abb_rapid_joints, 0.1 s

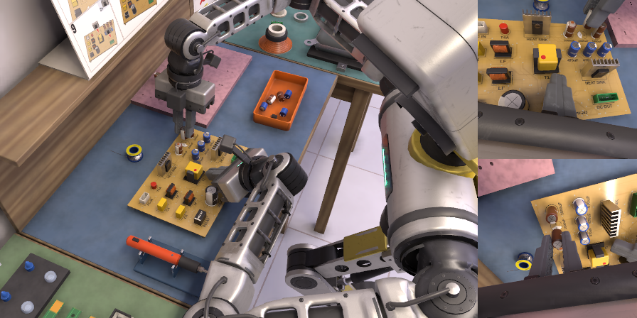R joints 107 44 -106 96 -74 77 -24, 479 -177 819, 4 15 -99, -96 29 0, 14. L joints 75 14 -91 122 25 -82 79, 402 -90 789, 67 -40 -63, -52 -86 0, 0. Torso joints 228. Base. Camera 292 487 1535, 7 -64 -76, -99 -14 3
T_ROB_R: MoveAbsJ [107.4,43.7,-105.8,95.6,-74.2,77.2,-24.3], vmax, fine, tool0;
T_ROB_R: g_MoveTo 14.4;
T_ROB_L: MoveAbsJ [74.9,13.6,-90.8,121.9,25.3,-82.3,78.6], vmax, fine, tool0;
T_ROB_L: g_MoveTo 0.0;
Set_torso [227.7];
Set_base [0.0,0.0,0.0];

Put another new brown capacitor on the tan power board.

T_ROB_R: MoveAbsJ [107.0,43.8,-106.0,95.7,-74.6,76.8,-24.2], vmax, fine, tool0;
T_ROB_R: g_MoveTo 0.4;
T_ROB_L: MoveAbsJ [74.6,13.6,-91.1,121.3,26.0,-82.1,78.4], vmax, fine, tool0;
Set_base [-0.1,0.0,0.0];
